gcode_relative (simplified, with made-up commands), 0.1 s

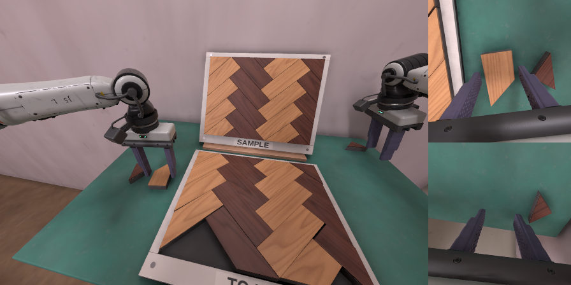R 598 -489 62, -1 -34 -94, 100 -3 -1, 53. L 432 218 31, 0 0 -100, -9 100 0, 69. Base. Camera 156 12 374, 79 11 -60, 14 -99 0

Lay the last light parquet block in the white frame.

T2 G91 G1 X0.0 Y0.0 Z0.0 A0.0 B0.0 C0.0 S17.6
